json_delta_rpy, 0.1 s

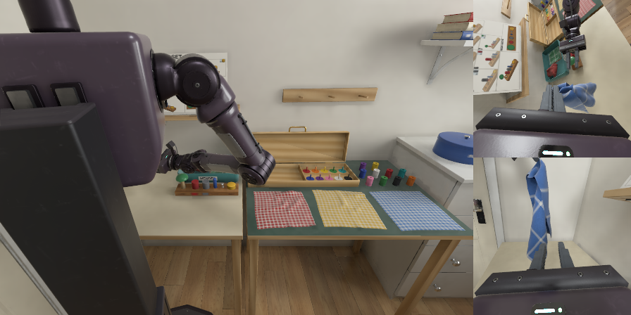R 475 2 1027, 50 86 -3, 85 -49 20, 24. L 482 138 1215, 27 -75 -61, -59 37 -72, 1. Base. Camera -431 -200 1482, 86 -19 -48, -23 -97 -2

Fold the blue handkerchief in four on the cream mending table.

{"right": {"position": {"x": 3.5, "y": 7.7, "z": -1.2}, "rotation": {"roll": 0.6, "pitch": -0.3, "yaw": 0.2}}, "left": {"position": {"x": -1.0, "y": -0.2, "z": 2.3}, "rotation": {"roll": 0.0, "pitch": -0.1, "yaw": -1.1}, "grip": 0.00}}
